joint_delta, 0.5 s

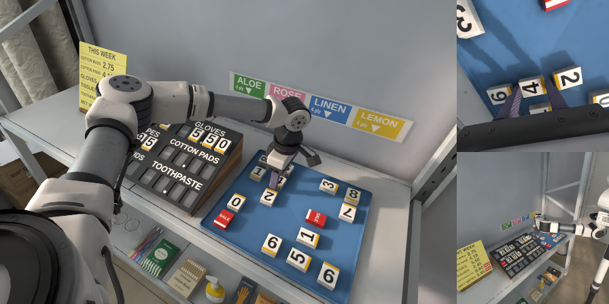R joints -40 93 103 90 87 77 46, 796 -34 24, 0 0 -100, -100 7 0, 47. Torso joints 576. Base. Camera 277 -149 567, 66 36 -66, 50 -87 2

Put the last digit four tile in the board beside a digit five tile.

R495514487506487513501492 B500500500
